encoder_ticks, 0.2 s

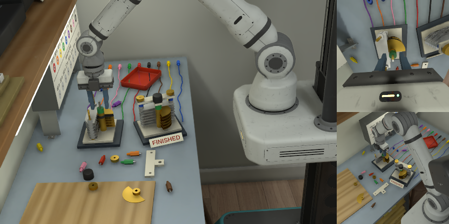R joints 8 39 98 0 44 -97, 617 -80 123, 0 0 -100, -100 3 0, 36. Torso joints 490. Base. Camera 374 1312 924, 1 -85 -52, -100 3 -6
2142,2489,3159,2051,2544,948,36,490,0,0,2048

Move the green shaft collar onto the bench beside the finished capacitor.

2142,2501,3163,2051,2527,948,36,490,0,0,2048
